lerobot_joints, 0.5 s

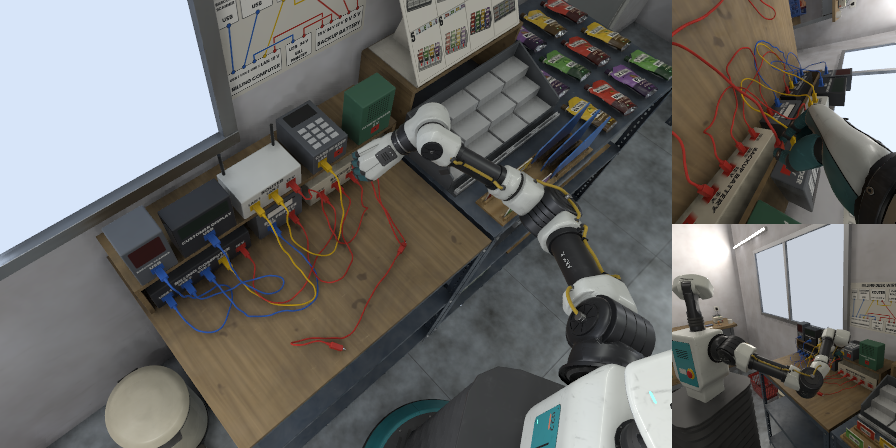R joints 23 63 96 80 -70 -75, 531 -497 1007, 52 -30 -80, 38 92 -10, 0, tips 16 37 124, 16 58 126, 7 45 63, -10 43 56, -22 42 51. Torso joints 332. Base. Camera 374 210 1967, 14 -49 -86, -93 -35 5
{"j1.pos": 23.2, "j2.pos": 63.1, "j3.pos": 96.0, "j4.pos": 80.2, "j5.pos": -69.8, "j6.pos": -75.4, "grip.pos": 0, "thumb_x.pos": 16.2, "thumb_y.pos": 36.7, "thumb_z.pos": 124.1, "index_x.pos": 15.9, "index_y.pos": 58.3, "index_z.pos": 125.8, "middle_x.pos": 6.7, "middle_y.pos": 44.9, "middle_z.pos": 62.6, "ring_x.pos": -10.3, "ring_y.pos": 42.9, "ring_z.pos": 55.8, "little_x.pos": -22.0, "little_y.pos": 41.9, "little_z.pos": 50.9, "t1.pos": 331.9, "forward.pos": 0.0, "left.pos": 0.0, "turn_left.pos": 0.0}

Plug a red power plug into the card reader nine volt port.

{"j1.pos": 20.6, "j2.pos": 61.2, "j3.pos": 94.4, "j4.pos": 76.2, "j5.pos": -57.5, "j6.pos": -75.1, "grip.pos": 1, "thumb_x.pos": 17.2, "thumb_y.pos": 50.2, "thumb_z.pos": 119.6, "index_x.pos": 18.1, "index_y.pos": 43.8, "index_z.pos": 120.3, "middle_x.pos": 6.6, "middle_y.pos": 44.9, "middle_z.pos": 62.6, "ring_x.pos": -10.5, "ring_y.pos": 42.4, "ring_z.pos": 55.9, "little_x.pos": -21.4, "little_y.pos": 41.7, "little_z.pos": 50.7, "t1.pos": 331.9, "forward.pos": 0.0, "left.pos": 0.1, "turn_left.pos": 0.0}
